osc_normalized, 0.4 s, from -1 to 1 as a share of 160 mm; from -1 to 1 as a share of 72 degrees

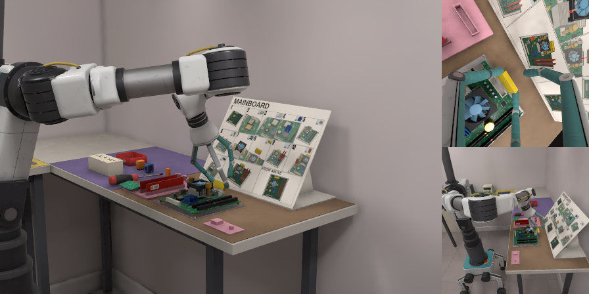R 613 -173 52, 45 -3 -89, 40 -89 23, 50, tips 0 -33 199, 22 13 198, -30 19 199. Base. Camera -540 -1380 510, 67 71 -21, 73 -69 0

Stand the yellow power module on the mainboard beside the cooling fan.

[-0.014, 0.002, -0.009, 0.010, 0.167, -0.004, 0.60, 0.000, 0.000, 0.000, 0.000, 0.000, 0.000, 0.000, 0.000, 0.000, 0.000, 0.000, 0.000]
